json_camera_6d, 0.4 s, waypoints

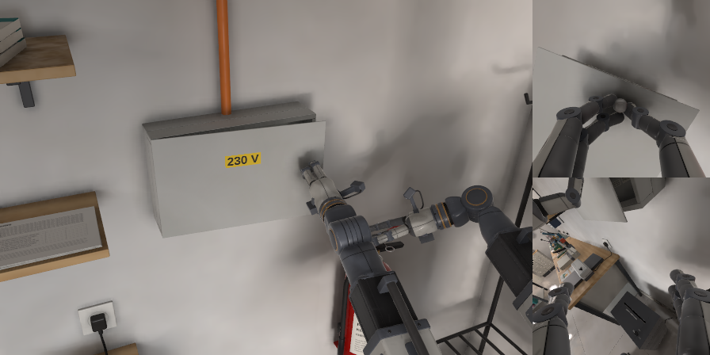R 246 141 1135, -89 34 30, 30 -6 95, 126, tips 0 -75 146, 12 74 147, -12 74 147. L 102 -4 1108, -22 -45 87, 32 81 50, 2, tips 0 11 145, 12 -13 146, -12 -3 142. Camera 1833, 0 -88 -47
{"right": {"position": [0.246, 0.141, 1.135], "rotation": [-0.338, -0.940, 0.051, 0.299, -0.055, 0.953], "gripper": 0.126, "thumb": [0.000, -0.075, 0.146], "index": [0.012, 0.074, 0.147], "middle": [-0.012, 0.074, 0.147]}, "left": {"position": [0.102, -0.004, 1.108], "rotation": [0.924, -0.381, 0.031, 0.316, 0.807, 0.499], "gripper": 0.002, "thumb": [0.000, 0.011, 0.145], "index": [0.012, -0.013, 0.146], "middle": [-0.012, -0.003, 0.142]}}

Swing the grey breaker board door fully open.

{"right": {"position": [0.246, 0.141, 1.135], "rotation": [-0.338, -0.940, 0.050, 0.299, -0.057, 0.953], "gripper": 0.126, "thumb": [0.000, -0.075, 0.146], "index": [0.012, 0.074, 0.147], "middle": [-0.012, 0.074, 0.147]}, "left": {"position": [0.108, 0.028, 1.044], "rotation": [0.944, -0.258, -0.205, 0.322, 0.849, 0.419], "gripper": 0.000, "thumb": [0.000, 0.004, 0.142], "index": [0.012, -0.006, 0.144], "middle": [-0.012, -0.007, 0.144]}}
